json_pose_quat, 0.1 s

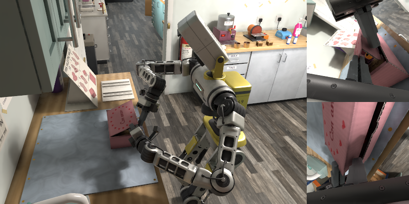R 411 50 101, 46 30 -83, -69 -46 -55, 0. L 454 87 112, 21 -97 -9, -38 1 -92, 3. Base. Camera 537 993 842, -16 -82 -55, -98 19 1
{"right": {"position": [0.411, 0.050, 0.101], "rotation": [0.254, -0.843, 0.453, -0.138], "gripper": 0.000}, "left": {"position": [0.454, 0.087, 0.112], "rotation": [0.055, 0.217, -0.707, 0.671], "gripper": 0.003}, "base": [0.000, 0.000, 0.000]}

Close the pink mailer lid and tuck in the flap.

{"right": {"position": [0.411, 0.049, 0.087], "rotation": [0.251, -0.843, 0.455, -0.136]}, "left": {"position": [0.449, 0.087, 0.104], "rotation": [0.042, 0.191, -0.707, 0.680], "gripper": 0.000}}
